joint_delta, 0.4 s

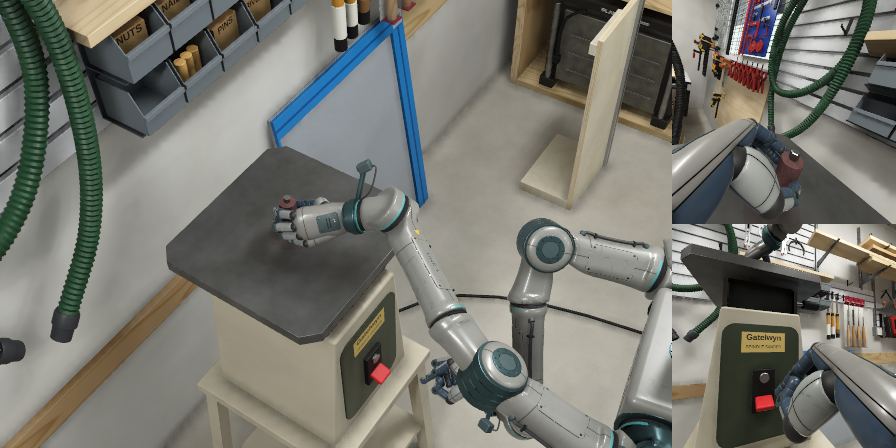R joints 110 -10 46 113 -15 137 -45, 499 53 782, 82 19 -55, 52 -65 56, 0, tips 22 45 80, 18 50 119, 6 36 87, -9 31 78, -20 32 71. L joints 116 4 78 47 -107 -73 152, 800 3 1132, 79 -38 -49, -50 -85 -15, 35, tips 15 -24 121, 21 -72 122, 4 -74 122, -13 -74 120, -28 -76 107. Torso joints 648. Camera 162 965 2379, 32 -58 -75, -90 -42 -6

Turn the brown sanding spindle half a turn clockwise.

Rt500501501i500500500m500500500r500500500l501500501 L485378484335528407547486t501486498i500507500m500505500r500505500l500504500
